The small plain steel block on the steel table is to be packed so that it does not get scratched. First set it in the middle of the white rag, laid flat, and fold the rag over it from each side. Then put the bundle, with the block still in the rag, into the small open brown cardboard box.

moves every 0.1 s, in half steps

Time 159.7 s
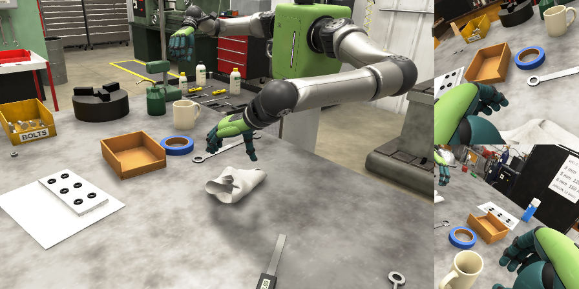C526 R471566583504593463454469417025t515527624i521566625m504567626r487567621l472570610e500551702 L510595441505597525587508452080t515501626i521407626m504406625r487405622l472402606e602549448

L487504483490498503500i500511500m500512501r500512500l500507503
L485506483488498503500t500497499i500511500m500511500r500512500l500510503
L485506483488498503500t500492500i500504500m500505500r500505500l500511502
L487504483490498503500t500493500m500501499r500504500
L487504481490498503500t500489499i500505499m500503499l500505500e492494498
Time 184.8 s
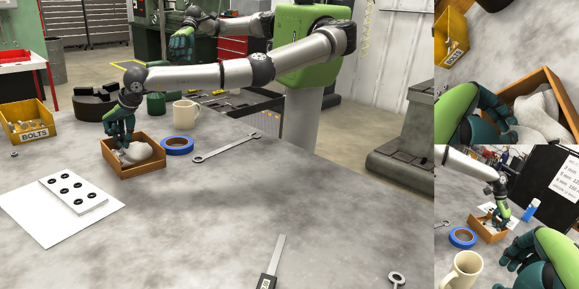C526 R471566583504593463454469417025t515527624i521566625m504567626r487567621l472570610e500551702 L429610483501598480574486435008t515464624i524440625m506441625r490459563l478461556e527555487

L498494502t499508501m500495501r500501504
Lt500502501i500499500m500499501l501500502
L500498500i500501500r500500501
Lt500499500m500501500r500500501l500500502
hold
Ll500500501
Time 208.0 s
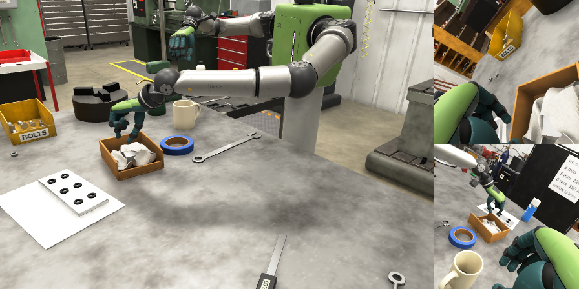C526 R471566583504593463454469417025t515527624i521566625m504567626r487567621l472570610e500551702 L433599471472595488586520452014t515473624i515433625m506456574r490460566l479461559e549555464

L498502502498524498500
L498502500498524498500
L498500500498524500500
L498504500498522500500
L498508500498518498500
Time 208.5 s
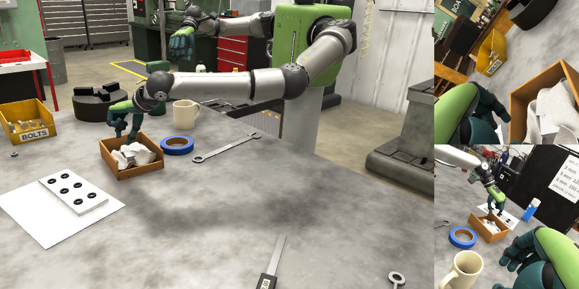C526 R471566583504593463454469417025t515527624i521566625m504567626r487567621l472570610e500551702 L432600472470595493573518434015t515474624i515432625m506456574r490460566l479461559e545558469

L498510502498514498500
L498512502500512500500
L498514502500512500500
L498514500500512500500
L498514500500512500500
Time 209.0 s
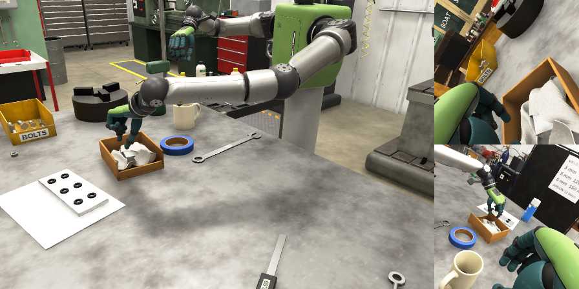C526 R471566583504593463454469417025t515527624i521566625m504567626r487567621l472570610e500551702 L432603473470595497564517426015t515474624i515432625m506456574r490460566l479461559e540559473

L498514500500512500500
L496514502498512500500
L498512502500512500500
L498508502500508500500
hold
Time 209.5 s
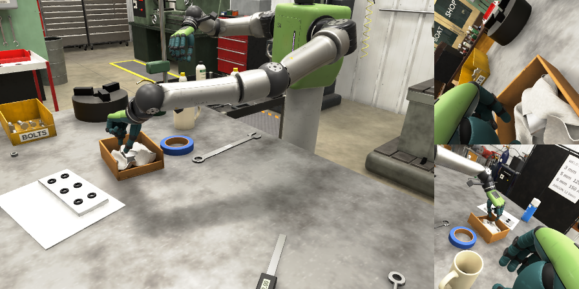C526 R471566583504593463454469417025t515527624i521566625m504567626r487567621l472570610e500551702 L431607473470595500556518419015t515474624i515432625m506456574r490460566l479461559e535559478

hold
L498512498494498496500
L494524496486498493500
L492528498484498491500
L492526498484498493500
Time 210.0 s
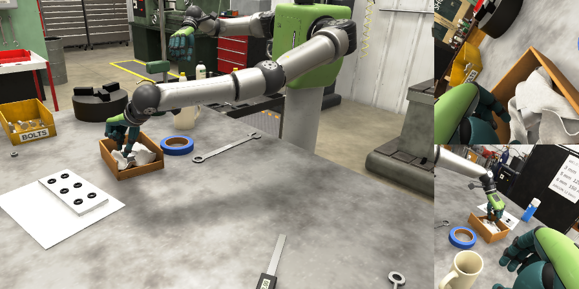C526 R471566583504593463454469417025t515527624i521566625m504567626r487567621l472570610e500551702 L430611472474596492557508419015t515474624i515432625m506456574r490460566l479461559e532558481

L496524498490498497500
L498524498
L500524498
L500522500t500499500
L500518500t501492499i501506499m500500498r500500499l500500499
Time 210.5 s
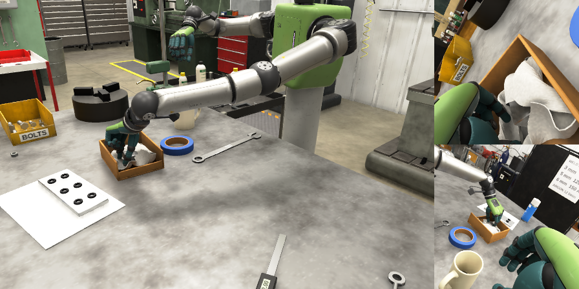C526 R471566583504593463454469417025t515527624i521566625m504567626r487567621l472570610e500551702 L430617472476596487558504419015t515474624i515432625m506456574r490460566l479461559e530560484

L500514500t501486497i502513497m500500497r500500497l500500497
L500508500t501485496i502514496m500500497
Lt500493498i500507498m500500497r500500497l501500497
Lt500501501i499499501m500500497r500500497
Lt500505502i499495502m500500497r500500497l501499498
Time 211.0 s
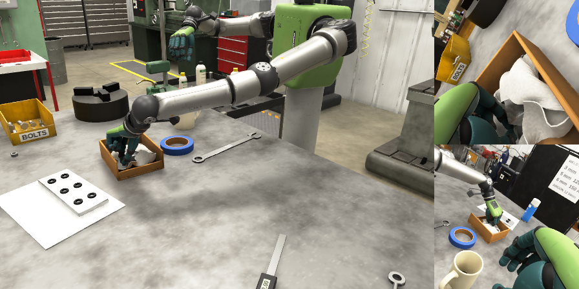C526 R471566583504593463454469417025t515527624i521566625m504567626r487567621l472570610e500551702 L430619472476596487558504419000t516460621i517444622m506456570r490460562l479461555e529560485

Li499495502m500500497r500500497l500499498
Lt499502501i499497501m500500497r500499498
Lt499510502i499492502m500502505r500501503l501502503
Lt499511502i499492502m500503505l501502504
Lm500502504
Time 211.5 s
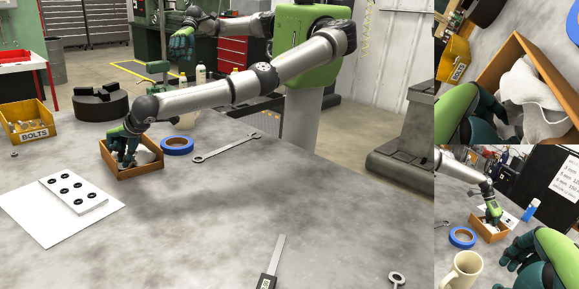C526 R471566583504593463454469417025t515527624i521566625m504567626r487567621l472570610e500551702 L430619472476596487558504419009t515471624i515434625m507458571r491461562l480462556e529560485

Lm500499502r500500502l500500502
Lt500503500m500499501
Lt500503500m500499501r500500502l500500501
Lm500499501r499499501
L500496500t500499500i500504499r499499501l500499501
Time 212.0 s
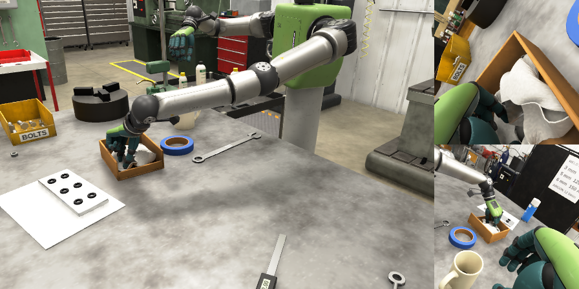C526 R471566583504593463454469417025t515527624i521566625m504567626r487567621l472570610e500551702 L430619472476596487558504419015t515475624i515432626m507457573r490460565l479462559e529560485

L502488500t502482495i503519494m500499500r500499500l500499500
L504482500500498500500t504466488i506533486m500500497r500499498l500499498e513490479
L504482500500496500500t506460479i508537478r500500497
L504484500502490502500t499511504i498487505m499500502r500500502l500500501
L502488500506478502500t499511504m499500502r500500502
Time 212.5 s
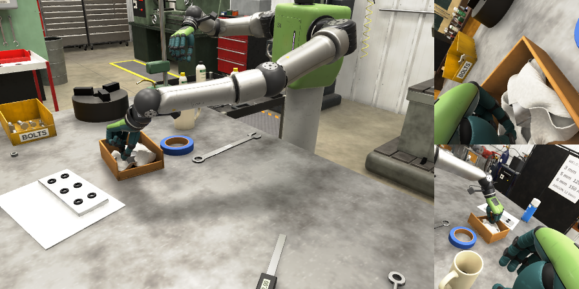C526 R471566583504593463454469417025t515527624i521566625m504567626r487567621l472570610e500551702 L430615472476596486563505423000t516461622i517446623m506457573r490460565l479461558e534559480

L504492500508470502500m500500502r500500502
L504492500506468504500m500500501l500500501
L504494500506468504500
L502496500504480504500
L502498500502494502500
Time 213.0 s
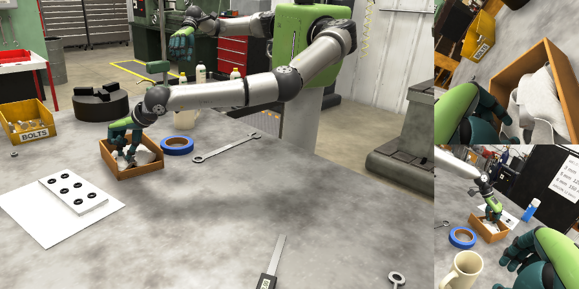C526 R471566583504593463454469417025t515527624i521566625m504567626r487567621l472570610e500551702 L431613471477596486580510440007t515469624i516437625m506457574r490460566l478461560e542560471

hold
L500500500500500500500t500501500
L500502500500490500500t500502500i499498500
L500502500502478498500
L500500500504470496500
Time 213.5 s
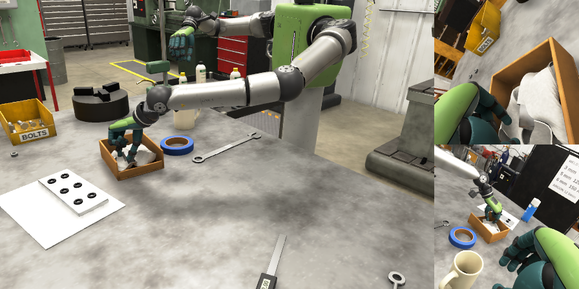C526 R471566583504593463454469417025t515527624i521566625m504567626r487567621l472570610e500551702 L431613471479597484586510449010t515471624i515436625m506457574r490460566l478461560e543559470

L498500500504468496500
L498500500504466496500
L500502500504468496500
L500500500504468498500
L500502500504468498500
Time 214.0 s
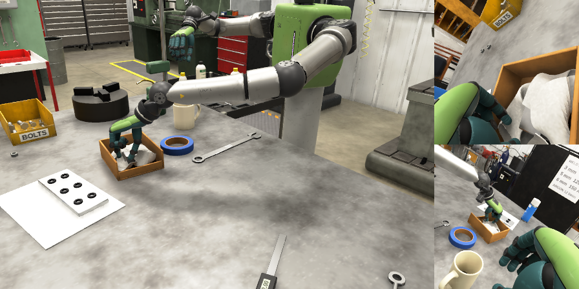C526 R471566583504593463454469417025t515527624i521566625m504567626r487567621l472570610e500551702 L431613471487598483597509478010t515471624i515436625m506457574r490460566l478461560e544556469

L498504498504472496500e492486504
L498506500502478496500
L500510500502486498500
L500516502
L500518500
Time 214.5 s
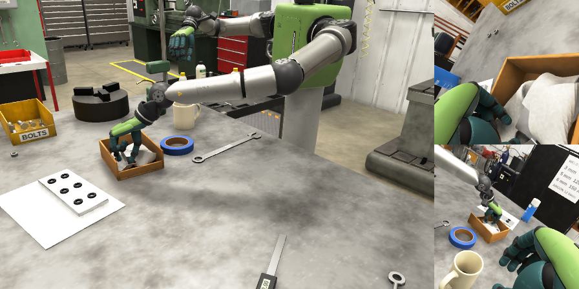C526 R471566583504593463454469417025t515527624i521566625m504567626r487567621l472570610e500551702 L431616471492598484599507492010t515471624i515436625m506457574r490460566l478461560e542555470

L500518500
L500512500
L500506500
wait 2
Lt500499500i500502500
L500502500t500495500i501505500
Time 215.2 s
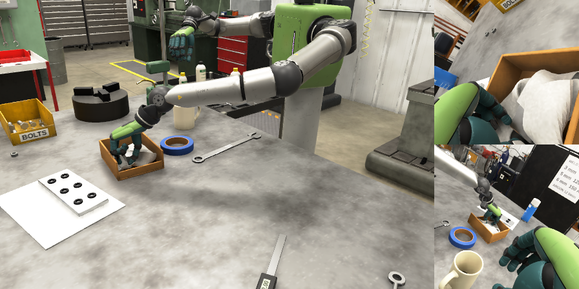C526 R471566583504593463454469417025t515527624i521566625m504567626r487567621l472570610e500551702 L431618471492598484599507492009t515471624i515436626m506457574r490460566l478461560e542556471

Li501505500
L500502500t500495500i501506500
Lt500496500i500505500
L498502498t500496500i500506500
Lt500495500i500506500
